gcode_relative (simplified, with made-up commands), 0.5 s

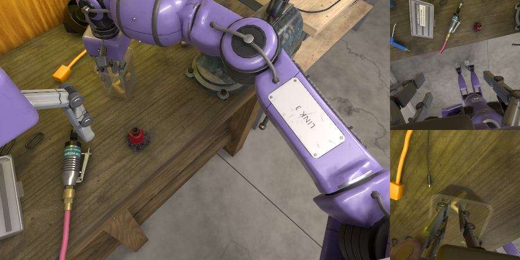R 794 -176 958, 3 2 -100, -85 -53 -4, 22. L 478 101 1300, 0 0 -100, 0 -100 0, 128. Camera 294 60 1592, 30 -37 -88, -71 -70 5

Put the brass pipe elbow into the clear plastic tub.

T1 G91 G1 X-2.8 Y0.7 Z91.9
T2 G91 G1 X0.0 Y-0.4 Z0.0
